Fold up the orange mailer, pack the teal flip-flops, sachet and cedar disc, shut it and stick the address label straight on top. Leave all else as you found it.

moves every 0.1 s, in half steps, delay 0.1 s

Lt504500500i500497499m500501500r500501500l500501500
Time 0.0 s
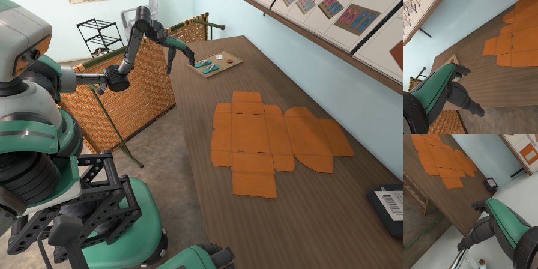C548 R491592256500600500587500550096t515488623i521606624m504606625r487607622l472604602e392567226 L474594433500600501414501449096t515512623i521394624m504394625r487393622l472396602e398608438

Lt521488500i502491496m500515500r500510501l500511505
Lt520479502i502493497m500518501r499518503l497515507
Lt515462501i503493497m499514502r497518502l496516506
Lt507460497i502493496m499517498r497518501l497516504
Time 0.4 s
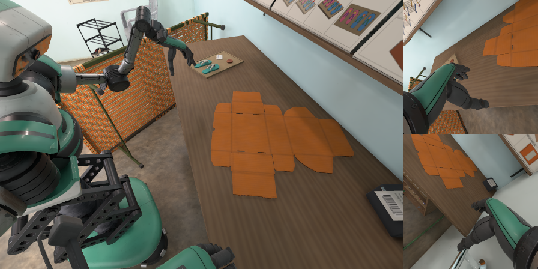C548 R491592256500600500587500550096t515488623i521606624m504606625r487607622l472604602e392566226 L474594433500600501414501449083t534497625i523389622m504409626r487407624l470408608e398608438

Lt504458489i501493496m500517497r499518499l498516503
Lt502460483i501493496m501517496r501517498l501516501
Lt500464477m501516495r502517497l503515500
Lt497470474i501493496m501515494r502516495l505514499
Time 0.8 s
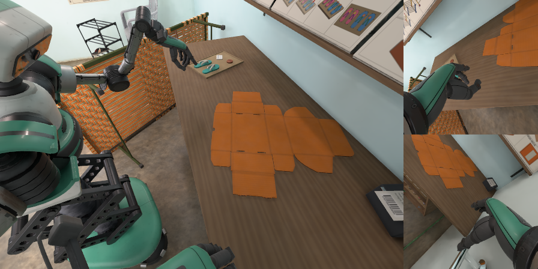C548 R491592256500600500587500550096t515488623i521606624m504606625r487607622l472604602e392567226 L474594433500600501414501449022t540444613i524383619m504429623r485429623l468429611e398608438

Lt497479478i500493496m501515493r502516494l505514497
Li500493496m501514492r502515493l505513497
Lt501496493i500493495m500513491r502514492l505513495
Lt504499496i501494495m500512490r502513491l505513494
